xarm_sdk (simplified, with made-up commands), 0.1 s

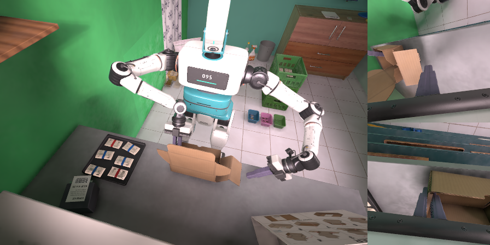R 423 -63 36, 45 8 -89, -3 100 8, 9. L 426 312 42, 15 -69 -71, 2 72 -69, 0. Base. Camera 906 124 878, -63 -20 -75, -32 95 2
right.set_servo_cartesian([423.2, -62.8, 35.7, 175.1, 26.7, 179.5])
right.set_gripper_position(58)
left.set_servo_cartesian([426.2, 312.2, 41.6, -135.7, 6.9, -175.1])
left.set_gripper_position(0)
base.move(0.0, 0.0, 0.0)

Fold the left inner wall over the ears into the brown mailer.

right.set_servo_cartesian([423.5, -64.7, 36.6, 171.8, 26.8, 178.0])
right.set_gripper_position(41)
left.set_servo_cartesian([426.5, 310.7, 34.6, -135.9, 7.1, -175.0])
left.set_gripper_position(1)
